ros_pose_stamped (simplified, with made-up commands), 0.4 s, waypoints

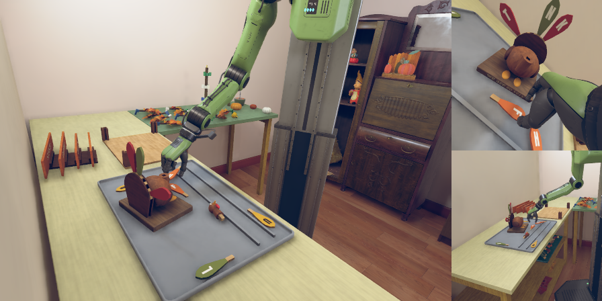R 389 -354 58, -2 -7 -100, 94 -33 0, 25, tips 15 19 125, 15 75 125, 6 43 74, -10 40 66. Base. Camera 1060 142 495, -85 -38 -37, -43 90 6
pose: {position: {x: 0.3888, y: -0.3537, z: 0.0581}, orientation: {x: 0.815, y: 0.578, z: -0.030, w: 0.023}}
gripper: {position: 0.0249}
thumb: {thumb_x: 0.0146, thumb_y: 0.0190, thumb_z: 0.1246}
index: {index_x: 0.0151, index_y: 0.0747, index_z: 0.1252}
middle: {middle_x: 0.0061, middle_y: 0.0431, middle_z: 0.0744}
ring: {ring_x: -0.0100, ring_y: 0.0403, ring_z: 0.0662}
base: {forward: 0.0000, left: 0.0000, turn_left: 0.000}

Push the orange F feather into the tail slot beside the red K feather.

pose: {position: {x: 0.3868, y: -0.3593, z: 0.0246}, orientation: {x: 0.815, y: 0.578, z: -0.029, w: 0.022}}
gripper: {position: 0.0245}
thumb: {thumb_x: 0.0147, thumb_y: 0.0191, thumb_z: 0.1247}
index: {index_x: 0.0149, index_y: 0.0737, index_z: 0.1258}
middle: {middle_x: 0.0061, middle_y: 0.0432, middle_z: 0.0746}
ring: {ring_x: -0.0100, ring_y: 0.0403, ring_z: 0.0663}
